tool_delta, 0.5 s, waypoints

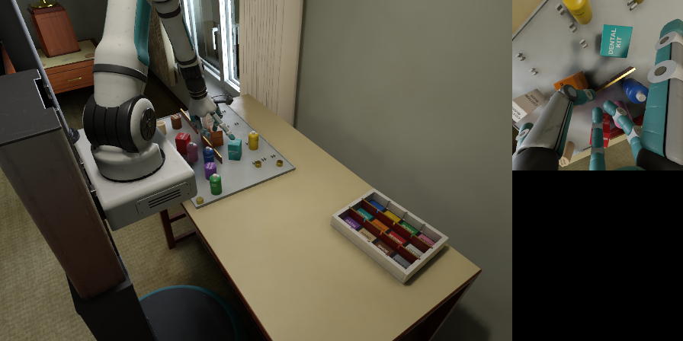R -170 691 1057, 14 99 7, -84 16 -52, 20, tips 0 -18 146, 112 -37 130, 11 14 146, -11 15 147, -112 -36 129. Base. Camera 799, 0 64 77, 100 0 0

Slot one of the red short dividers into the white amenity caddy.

R497512568500499501499t500500500i501500500m500500500r500500500l500500500 B500500500
